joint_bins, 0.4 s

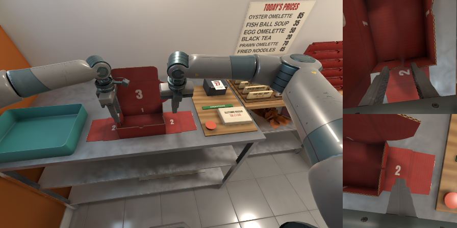R joints 88 28 -90 106 -104 87 -102, 622 -89 941, 21 1 -98, 1 -100 0, 0. L joints 88 35 -95 93 87 -83 -31, 655 188 905, 2 0 -100, -100 -1 -2, 50. Torso joints 699. Base. Head -7 46. Camera 135 -10 1425, 69 -9 -72, -13 -99 0

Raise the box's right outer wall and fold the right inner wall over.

116 148 126 98 145 123 77 0 128 128 128 128 128 128 128 100 128 128 128 128 128 128
